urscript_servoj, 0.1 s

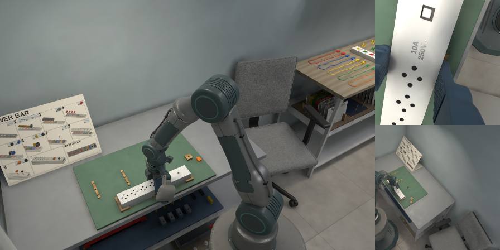R joints -22 23 127 -1 30 -62, 423 155 847, 2 0 -100, -100 9 -2, 57. Torso joints 112. Base. Camera -285 532 1862, 62 -46 -64, -59 -81 1
servoj([-0.3793, 0.3946, 2.2126, -0.0104, 0.5156, -1.0875])
rq_move(93)
set_torso([0.112])
set_base([0.000, 0.000, 0.0000])

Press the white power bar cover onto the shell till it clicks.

servoj([-0.3754, 0.3985, 2.2025, 0.0022, 0.5367, -1.1027])
rq_move(116)
